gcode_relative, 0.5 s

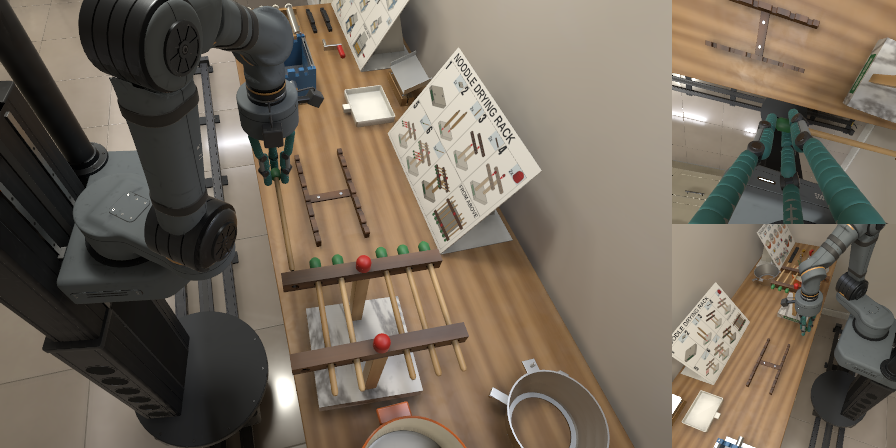R 308 131 234, -1 0 -100, 92 -40 -1, 23. Base. Camera 358 -462 900, 7 57 -82, 100 -8 3

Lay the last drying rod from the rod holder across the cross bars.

G91 G1 X5.0 Y-26.3 Z-3.7 A-0.3 B-0.1 C-0.8 S0.0
